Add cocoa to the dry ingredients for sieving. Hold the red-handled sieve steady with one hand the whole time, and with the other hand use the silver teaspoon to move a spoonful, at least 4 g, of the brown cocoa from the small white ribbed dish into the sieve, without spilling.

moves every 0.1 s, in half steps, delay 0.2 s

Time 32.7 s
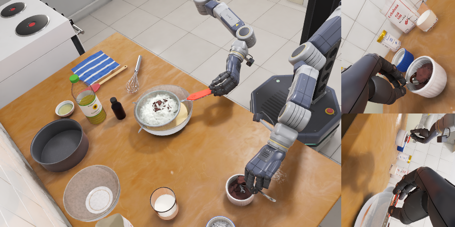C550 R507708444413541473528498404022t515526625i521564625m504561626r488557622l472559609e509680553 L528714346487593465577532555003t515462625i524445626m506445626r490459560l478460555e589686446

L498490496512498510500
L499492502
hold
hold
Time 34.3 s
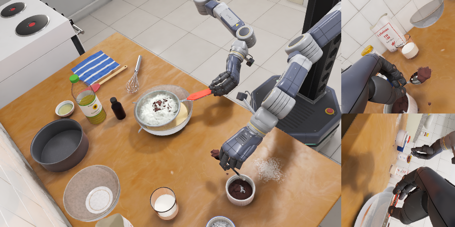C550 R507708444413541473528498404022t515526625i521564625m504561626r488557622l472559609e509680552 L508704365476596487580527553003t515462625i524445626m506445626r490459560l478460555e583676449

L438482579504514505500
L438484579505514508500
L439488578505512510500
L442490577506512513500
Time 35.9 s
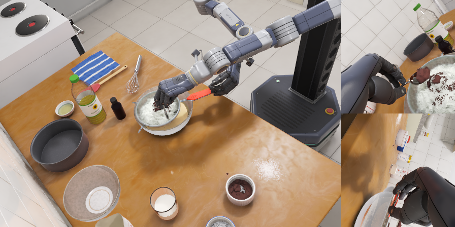C550 R507708444413541473528498404022t515526625i521564625m504561626r488557622l472559609e509680553 L462691419455587478586548514003t515462625i524445626m506445626r490459560l478460555e572673472

L492484509465510499500e498500511
L494486510467512500500
L494486513466512502500
L495488511464514501500
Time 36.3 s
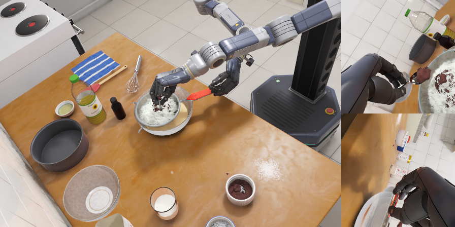C550 R507708444413541473528498404022t515526625i521564625m504561626r488557622l472559609e509680553 L459687420454578458587548494003t515462625i524445626m506445626r490459560l478460555e572674475

L495490511467514500500
L495488511467514500500
L495490511467514500500
L495490511467516500500
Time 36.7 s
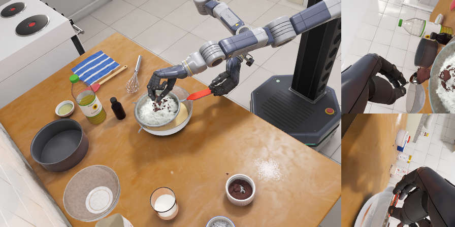C550 R507708445413541473528498404022t515526625i521564625m504561626r488557622l472559609e509680552 L457684422448565444585545473003t515462625i524445626m506445626r490459560l478460555e572677477

L494490510467516500500
L495490508467514500500
L495492511467516500500
L495490511466516502500
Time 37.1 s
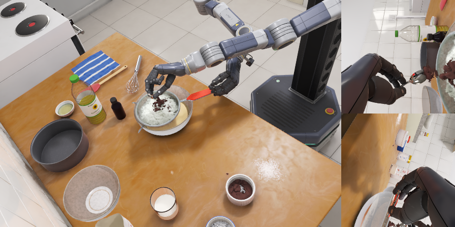C550 R507708445413541473528498404022t515526625i521564625m504561626r488557622l472559609e509680552 L454681424441549435581535453003t515462625i524445626m506445626r490459560l478460555e573680477

L496488510466514502500
L496490510468514501500
L498492506477512500500
L500494504484508499500
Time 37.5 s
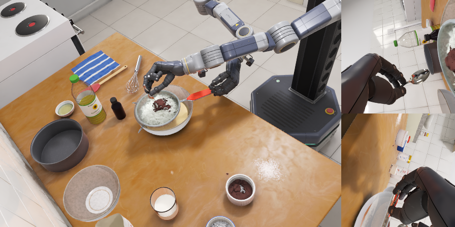C550 R507708444413541473529498404022t515526625i521564625m504561626r488557622l472559609e509680552 L452679426434531432575522437003t515462625i524445626m506445626r490459560l478460555e574682475

hold
hold
hold
hold
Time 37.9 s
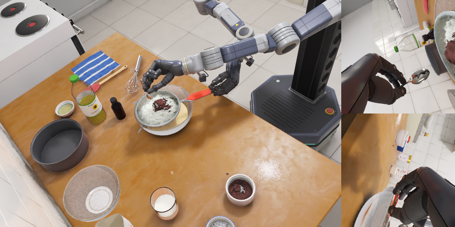C550 R507708444413541473528498404022t515526625i521564625m504561626r488557622l472559609e509680553 L451678426429522433570513430003t515462625i524445626m506445626r490459560l478460555e574682473

hold
L504498500
hold
L506498502
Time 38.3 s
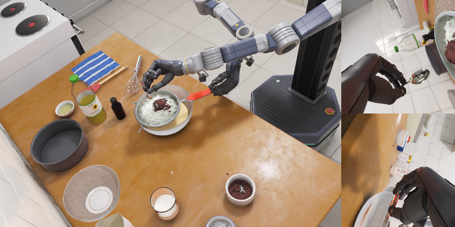C550 R507708444413541473528498404022t515526625i521564625m504561626r488557622l472559609e509680553 L451678426429523433570513430003t515462625i524445626m506445626r490459560l478460555e574682473

hold
hold
L510498499504498498500
L517500496509496494500
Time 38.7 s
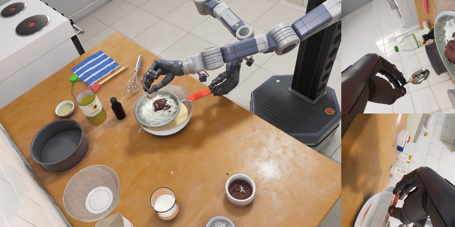C550 R507708444413541473528498404022t515526625i521564625m504561626r488557622l472559609e509680552 L451678426429523433570513430003t515462625i524445626m506445626r490459560l478460555e574682473

L528502494517494487500
L540506490525490483500
L547508485528488482500e499502509
L551512483531488481500
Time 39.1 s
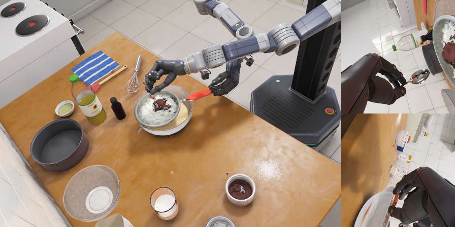C550 R507708444413541473528498404022t515526625i521564625m504561626r488557622l472559609e509680552 L454678425433531433573514433003t515462625i524445626m506445626r490459560l478460555e574683474

L553514484532488482500
L556518483531488484500
L560520483530490483500
L561522482531490484500
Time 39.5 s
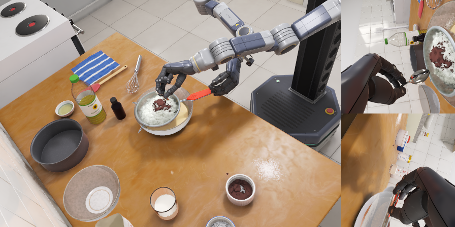C550 R507708445413541473528498404022t515526625i521564625m504561626r488557622l472559609e509680553 L465682422444555437581518444003t515462625i524445626m506445626r490459560l478460555e574685476

L564526481531488484500
L566530482531488484500
L566532482533488485500
L568532482533488485500
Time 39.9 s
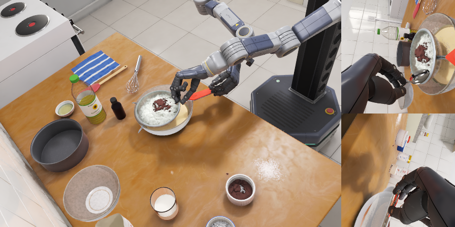C550 R507708444413541473528498404022t515526625i521564625m504561626r488557622l472559609e509680553 L479689418457574449587519455003t515462625i524445626m506445626r490459560l478460555e576687474

L570538483530486486500e505510492
L569540484530486486500e506510494
L567542483531484489500
L568544482531482489500
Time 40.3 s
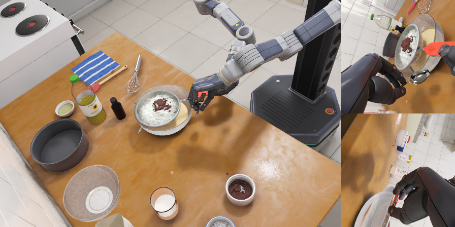C550 R507708444413541473528498404022t515526625i521564625m504561626r488557622l472559609e509680553 L494697415470589465593519469003t515462625i524445626m506445626r490459560l478460555e577690473

L564548484531482489500
L561550486529482488500
L555552487528480489500
L547554489526478488500
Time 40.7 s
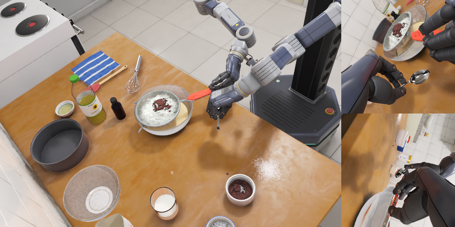C550 R507708444413541473528498404022t515526625i521564625m504561626r488557622l472559609e509680553 L509708411482597484598516485003t515462625i524445626m506445626r490459560l478460555e580694471

L536550492525478487500
L525546494521480489500
L514538497514484492500
L504528500508490495500
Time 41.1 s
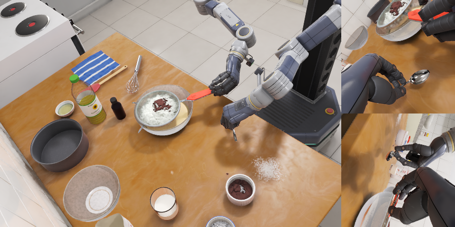C550 R507708444413541473528498404022t515526625i521564625m504561626r488557622l472559609e509680552 L520720409492600503600508504003t515462625i524445626m506445626r490459560l478460555e583698469

L502520501
L502516501t500495499i500502499m500502499
L502508501t500498500i500501500m500501500
Lt500501500i500499500m500499500
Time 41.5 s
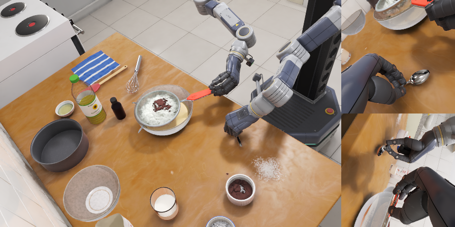C550 R507708444413541473528498404022t515526625i521564625m504561626r488557622l472559609e509680552 L522727409495599510599504512003t515462625i524445626m506445626r490459560l478460555e584700469

Lt500502500i500498500m500498500
Lt500503500i500496500m500497500
Lt500504500i500495500m500496500
Lt500508500i500491500m500491500r500500502l500500502
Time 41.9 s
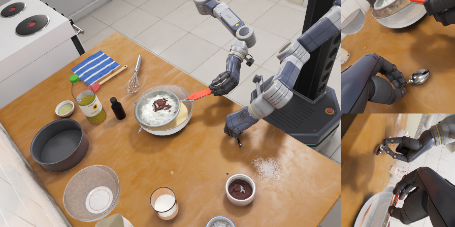C550 R507708444413541473528498404022t515526625i521564625m504561626r488557622l472559609e509680552 L522728409495599509599504512005t515464625i524444626m506444626r490459560l478460555e584701469

Lt500506499m500493499r500500503
Li500496500r500500503
Ll500500502
Lr500500502
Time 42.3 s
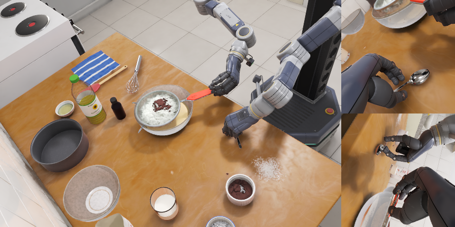C550 R507708444413541473528498404022t515526625i521564625m504561626r488557622l472559609e509680552 L522728409495599509599504512021t515471625i524435626m506436626r490459562l478460556e584701469

hold
hold
Lr500501501l500501501
hold
